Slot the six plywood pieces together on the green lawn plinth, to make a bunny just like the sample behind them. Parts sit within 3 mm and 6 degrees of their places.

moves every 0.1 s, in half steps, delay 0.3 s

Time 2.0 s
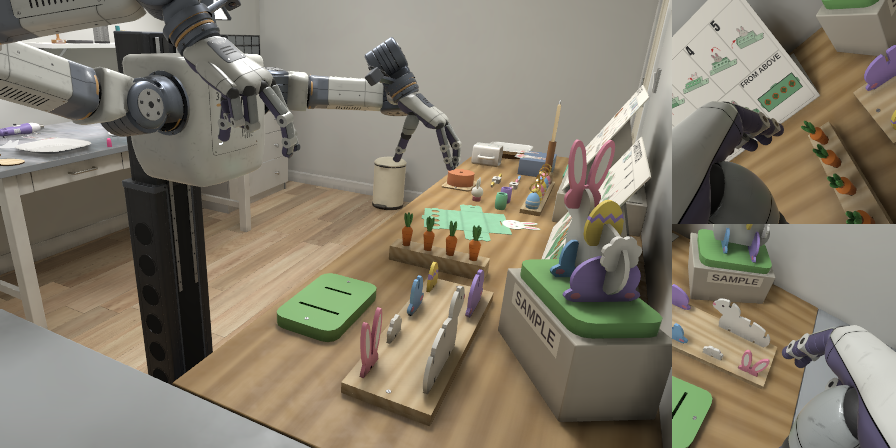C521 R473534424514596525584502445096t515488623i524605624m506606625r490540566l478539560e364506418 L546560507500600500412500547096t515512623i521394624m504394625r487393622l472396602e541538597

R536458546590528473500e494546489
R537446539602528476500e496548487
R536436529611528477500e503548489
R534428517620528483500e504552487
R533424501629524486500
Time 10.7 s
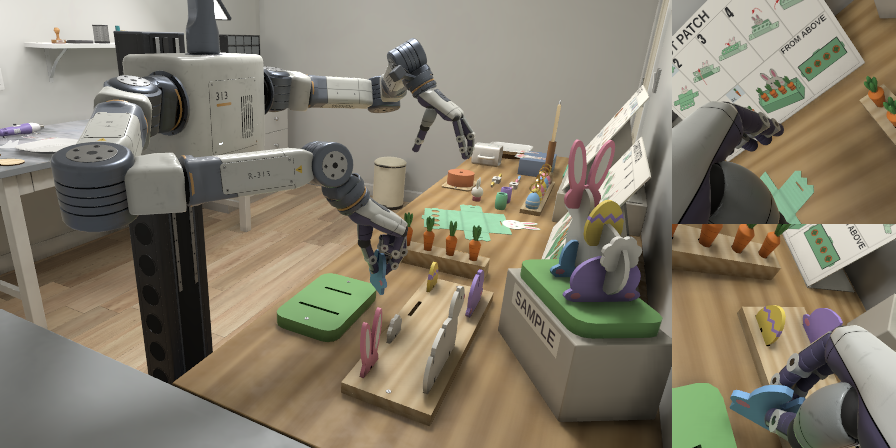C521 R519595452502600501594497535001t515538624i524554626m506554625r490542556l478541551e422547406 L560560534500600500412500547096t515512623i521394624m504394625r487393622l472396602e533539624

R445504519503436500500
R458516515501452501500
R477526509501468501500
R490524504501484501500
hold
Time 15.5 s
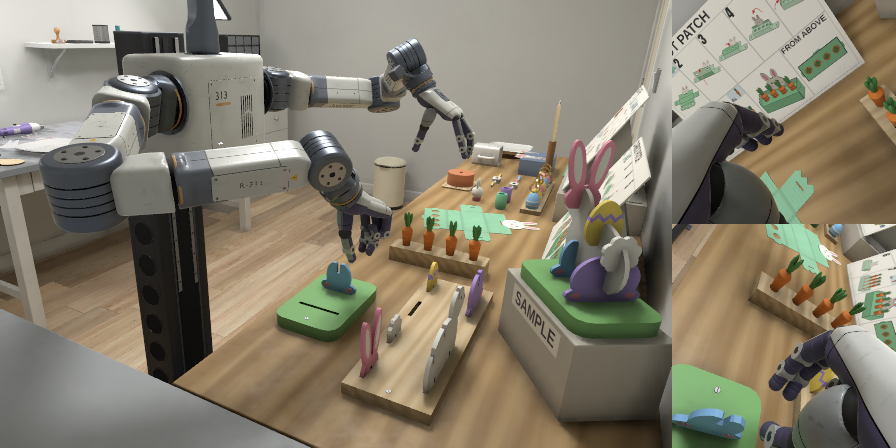C521 R513590457504600505568493573025t515527624i524568626m507567625r490540566l479539559e419548406 L560560534500600500412500547096t515512623i521394624m504394625r487393622l472396602e533539624

R595498486497582503500e575482526
R595500486497582503500
R595500486499578501500
R595500486499574501500
R592500486497566503500
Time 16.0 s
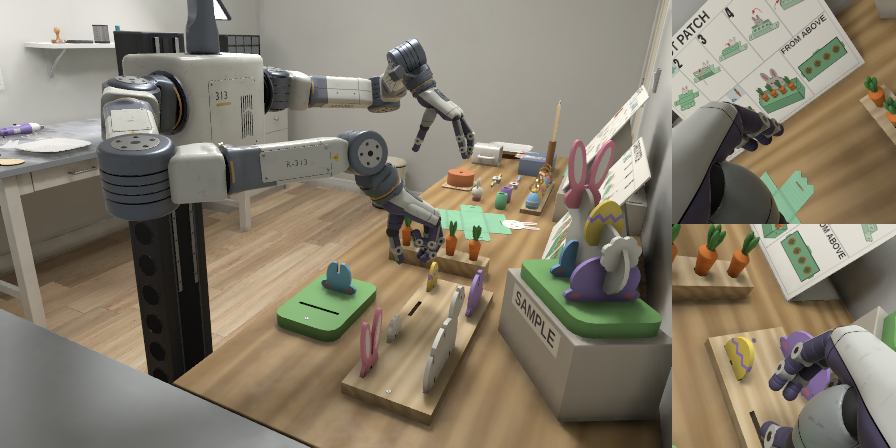C521 R537590453502600502599497515025t515527624i524568626m507567625r490540566l479539559e435545410 L560560534500600500412500547096t515512623i521394624m504394625r487393622l472396602e533539624

R588502488497556503500
R571502491497540500500e570490557
R549500492497526500500
R525500494
hold
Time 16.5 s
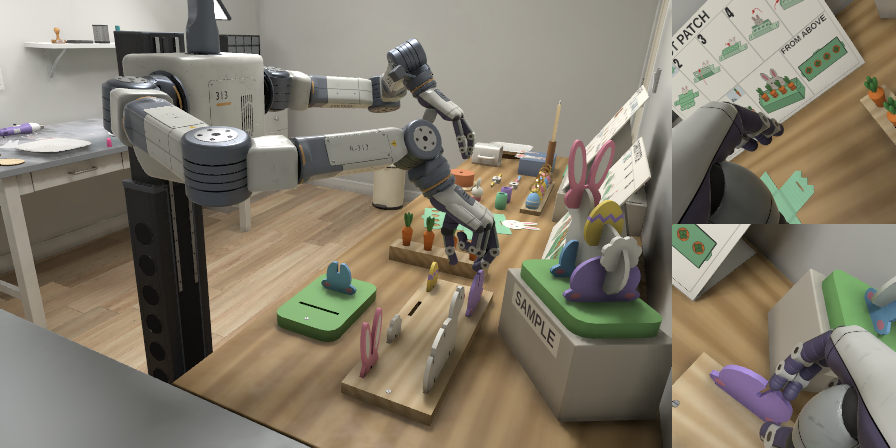C521 R559590449500600501592500460025t515527624i524568626m507567625r490540566l479539559e458544424 L560560534500600500412500547096t515512623i521394624m504394625r487393622l472396602e533539624

hold
hold
hold
R501520501t500506500i500494500m500494500
R500540500
R500550500t500506500i500493500m500494500
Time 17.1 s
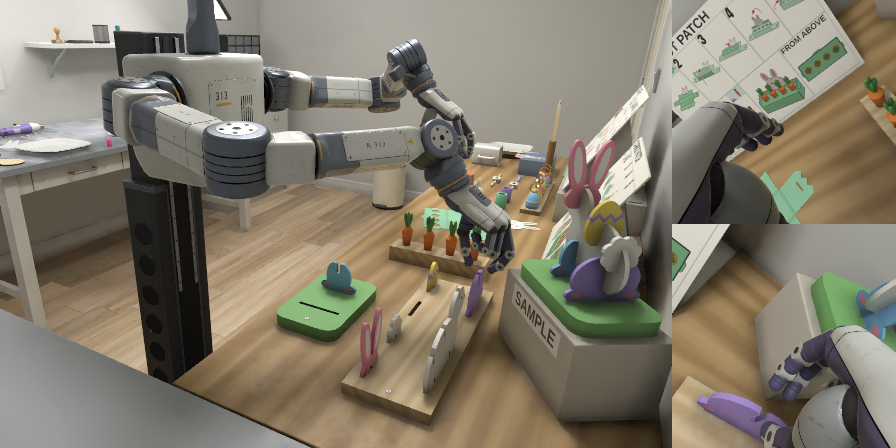C521 R564590448500600500588500453025t515527624i524568626m507567625r490540566l479539559e464543429 L560560534500600500412500547096t515512623i521394624m504394625r487393622l472396602e533539624

R500542500t500505500i500493500m500494500
R500526500t500504500i500493500m500494500
Rt500504500i500493500m500494500
R500500500t500505500i500493500m500494500
Rt500505500m500494500
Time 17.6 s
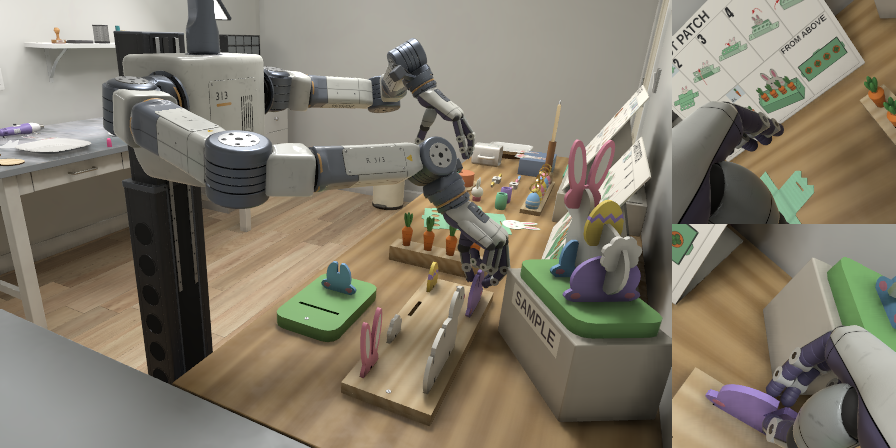C521 R564599448500600500588500453011t515533624i524560626m507560626r490540566l479539559e464547430 L560560534500600500412500547096t515512623i521394624m504394625r487393622l472396602e533539624

Rt501505498i499496498m499498498
Rt502512496i498494497m499496497r500500498l500501498
Rt502518492i497492496m499494495r500500497l501500497
Rm499493496l501500497
Rt502517493i498490496m499492496r500500497l501501497
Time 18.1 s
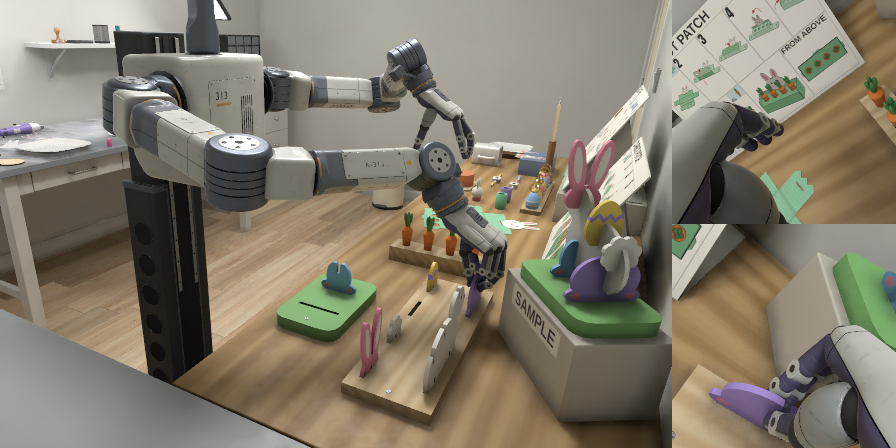C521 R564600448500600500588500453002t515536625i524553626m507553626r490540566l479539559e464548430 L560560534500600500412500547096t515512623i521394624m504394625r487393622l472396602e533539624

Rt502517494i498490496r500500497l501500498
Rl500500498
Rr500500497l500500498
hold
R500490500r500501497l500501498
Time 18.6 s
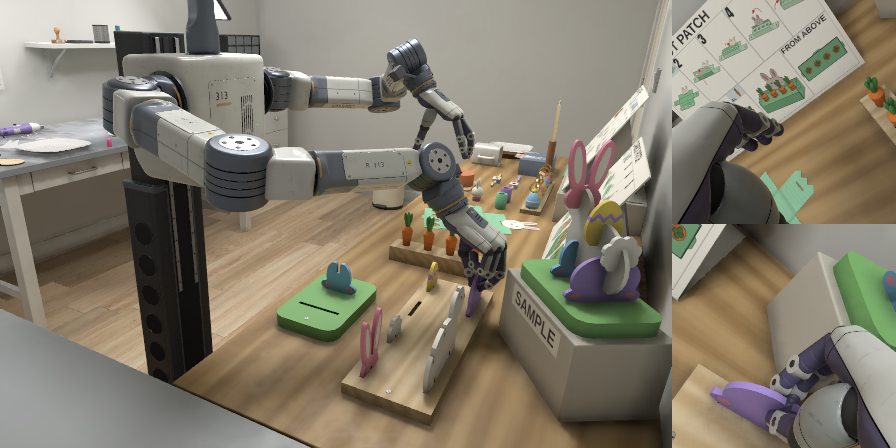C521 R564600448500600500588500453000t515538624i524553626m506553625r490540562l479540555e464548430 L560560534500600500412500547096t515512623i521394624m504394625r487393622l472396602e533539624

R500470500
R483456497500490500500
R453452496500476500500r500501498l500501499e454476452
R421462493500460500500e423480430
R401470490501448499500
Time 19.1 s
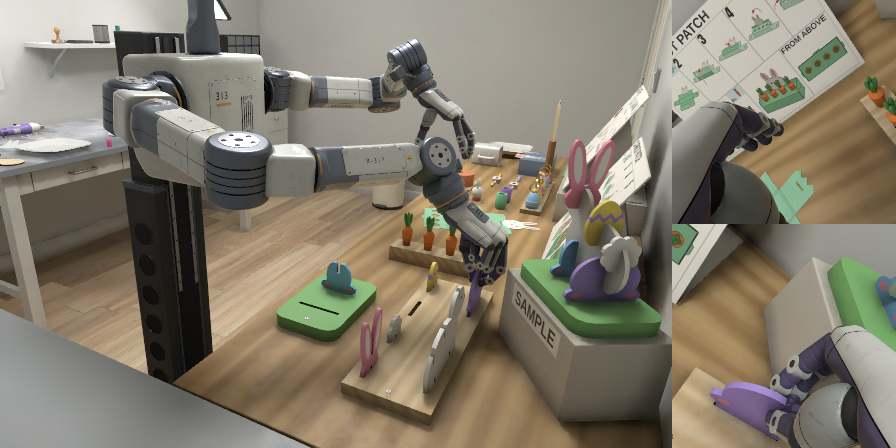C521 R564596448500600500588500453000t514538624i524553626m506554625r490541558l479540552e464547430 L560560534500600500412500547096t515512623i521394624m504394625r487393622l472396602e533539624

R391482489503438500500r499502499l500501499
R390486490503432500500
R390486490501426499500
R390484490501422499500
R390486490501422499500
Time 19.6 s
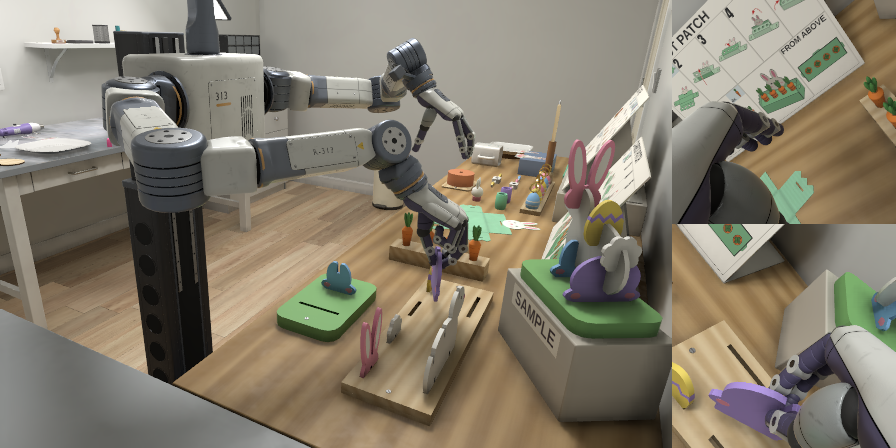C521 R542588446501600500600499492000t514538624i524553626m506554625r490542556l478542551e445543414 L560560534500600500412500547096t515512623i521394624m504394625r487393622l472396602e533539624

R390486490503424500500
R390486490503426500500
R390488490503428500500
R398504490501436499500e436498494
R415532493501446499500 Le500496500
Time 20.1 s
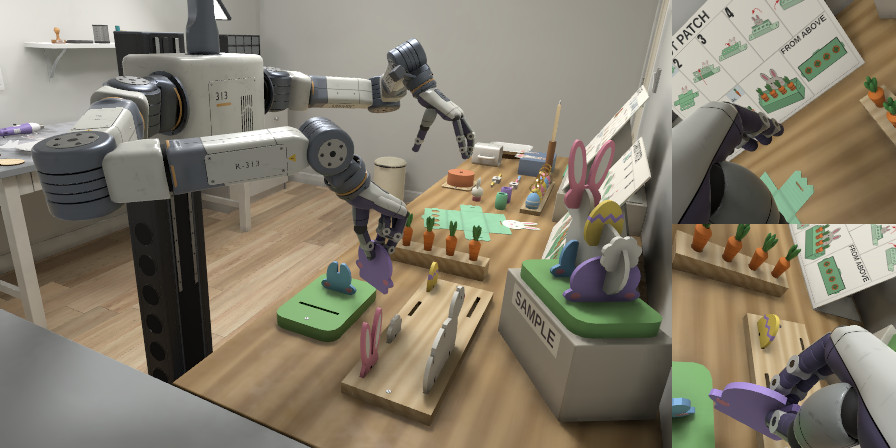C521 R515584444503600502584497554000t514538624i524553626m506554625r490543556l478542551e419543405 L560560534500600500412500547096t515512623i521394624m504394625r487393622l472396602e533540624

R442548494501458501500
R472550498501472501500
R493536499501486501500
R500520500
hold
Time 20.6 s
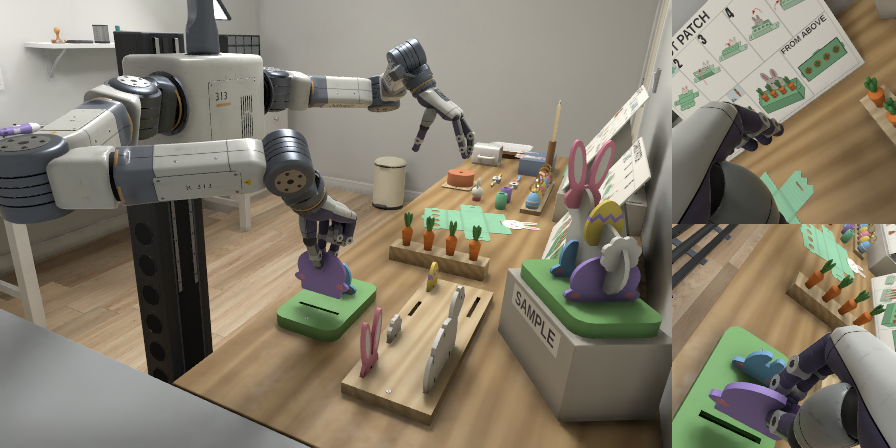C521 R494590443503600504551495586000t514538624i524553626m506554625r490543556l478542551e404544404 L560560534500600500412500547096t515512623i521394624m504394625r487393622l472396602e533539624

hold
hold
hold
R501504501499502501500
R501508501499504501500
R501510501499506501500
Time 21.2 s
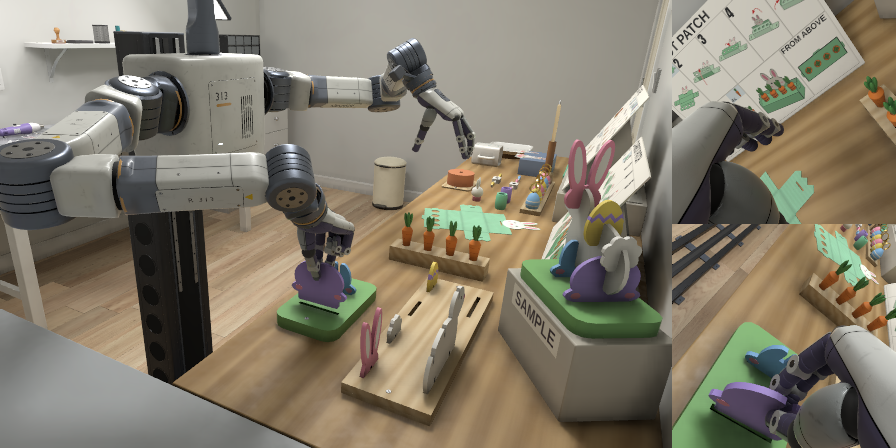C521 R494593443502600505547495588000t514538624i524553626m506554625r490543556l478542551e404546404 L560560534500600500412500547096t515512623i521394624m504394625r487393622l472396602e533539624

R500510500
R500510500
R500510500
R500510500
R500512500
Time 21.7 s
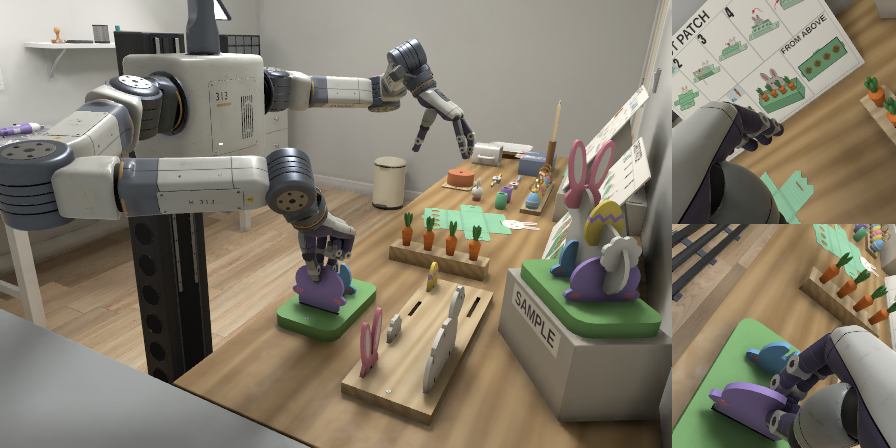C521 R494595443501600504550496587000t514538624i524553626m506554625r490543556l478542551e404547404 L560560534500600500412500547096t515512623i521394624m504394625r487393622l472396602e533539624

R500512500
R500510500
R500510500
R500510500
hold
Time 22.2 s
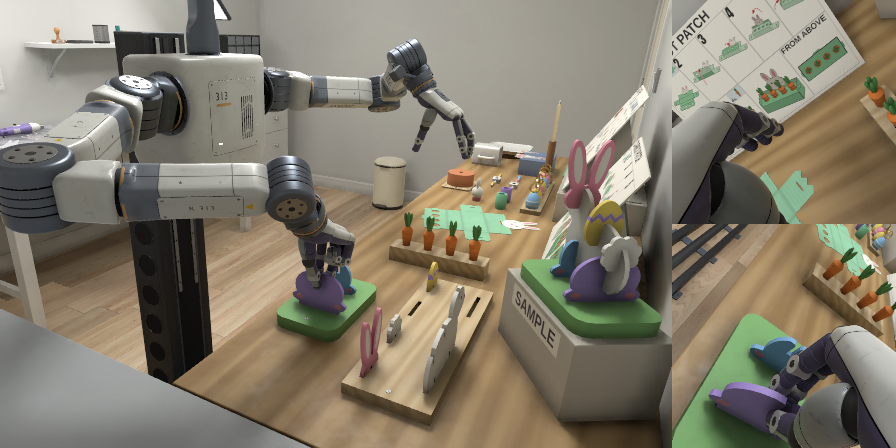C521 R494598443501600504550496587000t514538624i524553626m506554625r490543556l478542551e404548404 L560560534500600500412500547096t515512623i521394624m504394625r487393622l472396602e533539624

R500502500
R500500500
Ri497489496m500493497
hold
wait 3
Rt501510497i499494498m500496498
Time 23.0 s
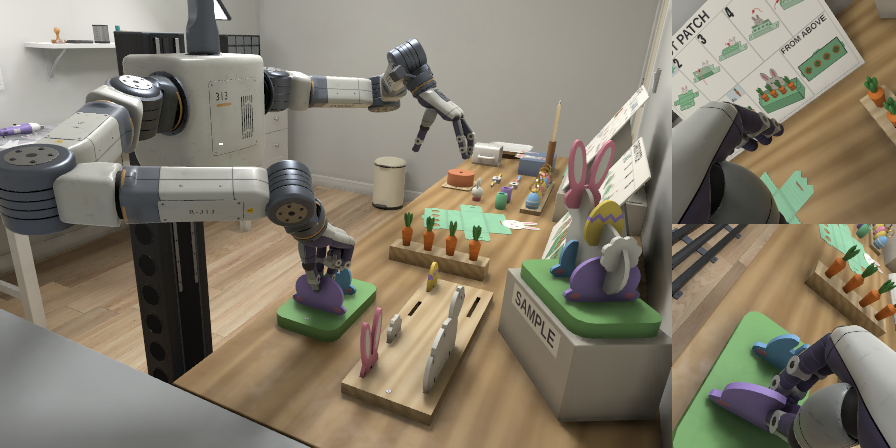C521 R494599443502600504550496587000t514538624i524553626m506554625r490543556l478542551e404548404 L560560534500600500412500547096t515512623i521394624m504394625r487393622l472396602e533539624

Rt500501500i500499500m500499500
R500500500t500498500i500502500m500502500
Rt500496500i500505500m500504500
Rt500493499i500512500m500509499r500499502l500499501
Rt501492500i500510499m500508500r500498504l500499503
Rt501497500i500506499r501497505l501498505
Ri500501499r500499506l501497504
Rt500502500i500499500l501499504
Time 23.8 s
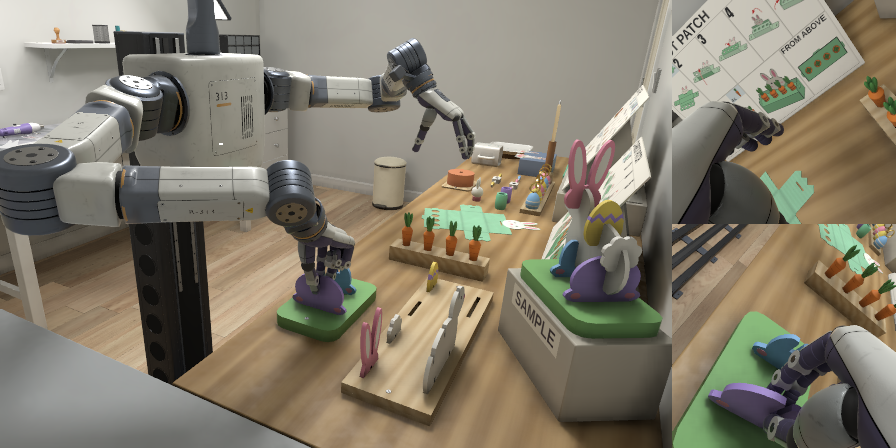C521 R494599443501600504550496587013t514532624i524560626m507560625r490542557l478542551e404548404 L560560534500600500412500547096t515512623i521394624m504394625r487393622l472396602e533539624

Rr500500504l501499504
Rr500500502l500500503
Rr500500502l500500502
hold
R500498500t500496500i500505500m500504500r500500501
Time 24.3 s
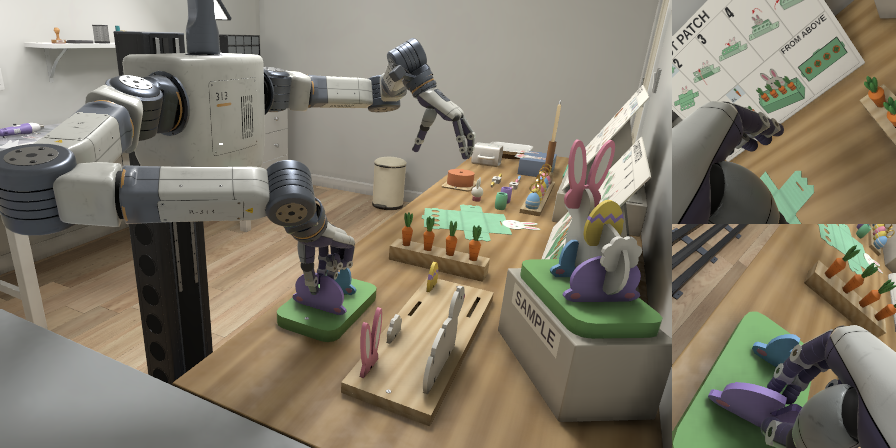C521 R494599443501600504550496587017t515531624i524563625m507563625r490540564l479539558e404548404 L560560534500600500412500547096t515512623i521394624m504394625r487393622l472396602e533539624

R500482500
R501462499500502500500t500496500i500504500
R515446487500514500500
R535442473500530500500
R560454455499548501500
R578474442499564501500
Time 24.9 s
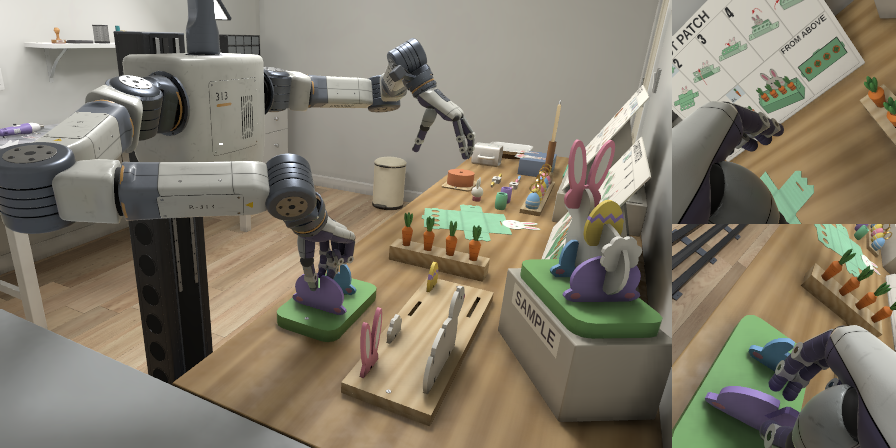C521 R494596443502600504550496586025t515527624i524567625m507567625r490540566l478539559e404547404 L560560534500600500412500547096t515512623i521394624m504394625r487393622l472396602e533539624

R585486435499576501500
R587488434499582501500e535480501
R587488434499586501500
R590486434497588500500
R588488435497586500500
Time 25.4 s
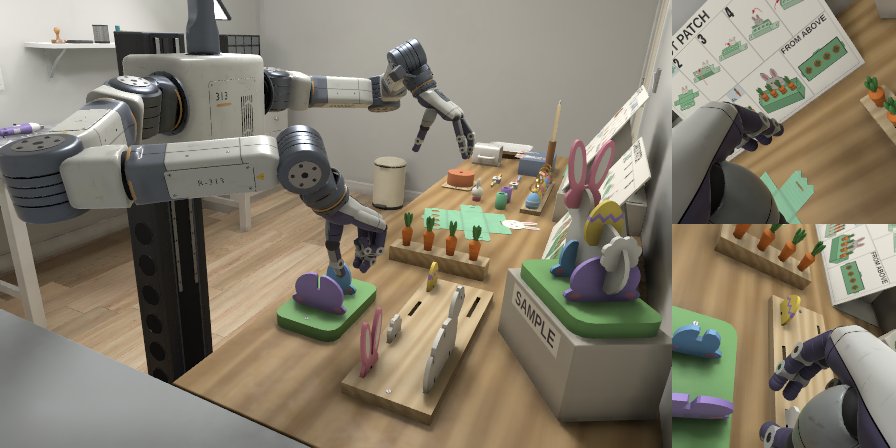C521 R509586431501600502582498556026t515526624i524567625m507567625r490540566l478539559e409544404 L560560534500600500412500547096t515512623i521394624m504394625r487393622l472396602e533539624

R587488434497582500500
R583500435497574500500
R574512444497562500500
R550528463497544500500
R524536481497528500500e530506512
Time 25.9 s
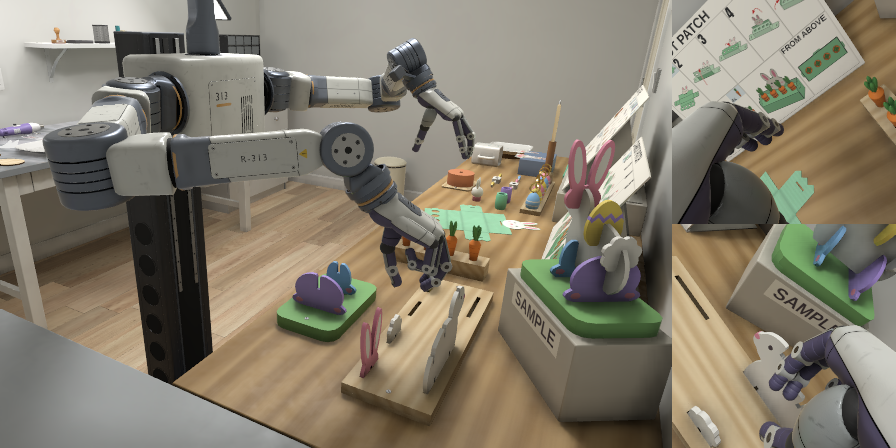C521 R531583414500600501599500487026t515526624i524567625m507567625r490540566l478539559e424540406 L560560534500600500412500547096t515512623i521394624m504394625r487393622l472396602e533539624

R504530496497514500500
hold
hold
hold
hold
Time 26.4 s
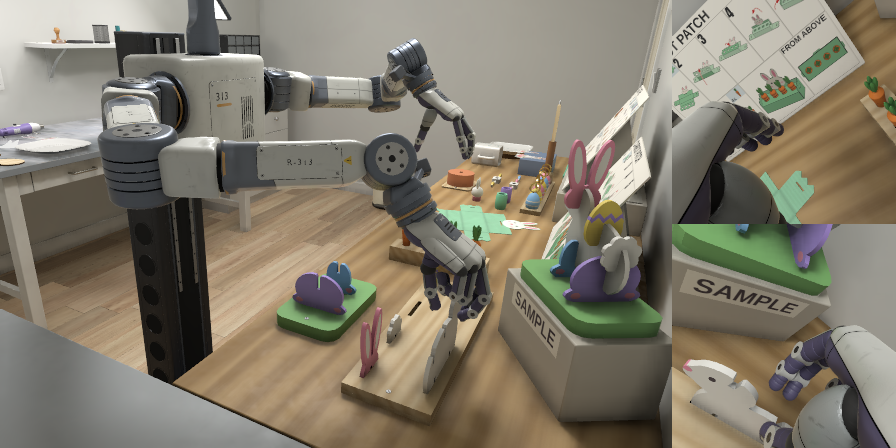C521 R541589406500600500588500453026t515526624i524567625m507567625r490540566l478539559e436541410 L560560534500600500412500547096t515512623i521394624m504394625r487393622l472396602e533539624

R500522497t500505500i500495500m500495500
R500544497
R499554499i500495500m500495500
R500544500t500504500i500495500m499495500
R500528500t500504500i500495500m500495500
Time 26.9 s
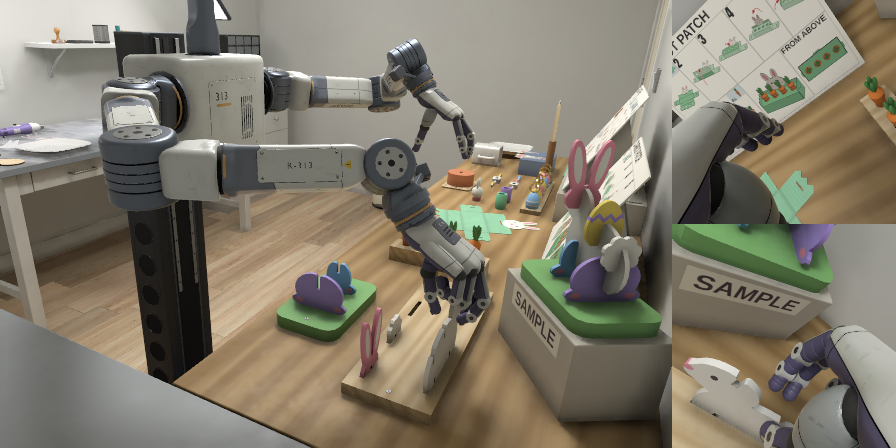C521 R541591406500600500588500453022t515528624i524565625m507565625r490540566l478539559e436542410 L560560534500600500412500547096t515512623i521394624m504394625r487393622l472396602e533539624

Ri500495500m500495500
Rt500504500i500495500m500495500
Rt500504500i500495500m500495500
Rt500504500i500495500m500494500
Rt500501500m500499500
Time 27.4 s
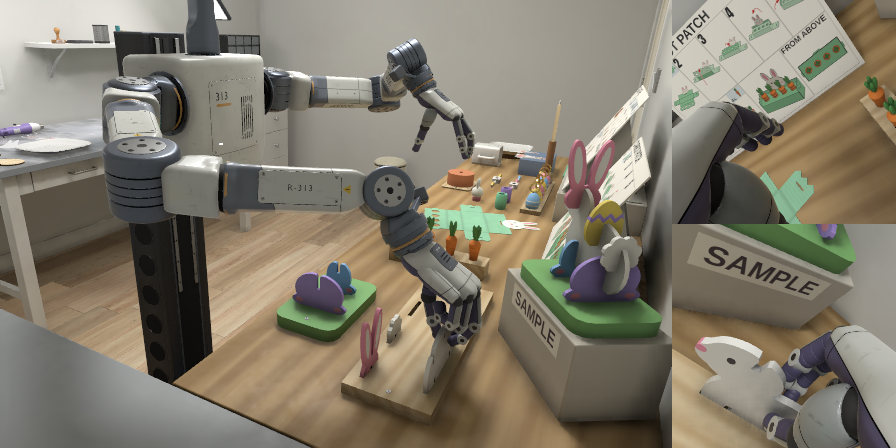C521 R541599406500600500588500453008t515534624i524558625m507557625r490540566l478539559e436546411 L560560534500600500412500547096t515512623i521394624m504394625r487393622l472396602e533539624

Rt501509497i499496498m499496497r500500499l501500499
Rt502518493i498493496m499493495r500500497l501500497
Rt503523490i497491495m499490494
Rr500500497
Ri497489496m499489495r500500497l501500498
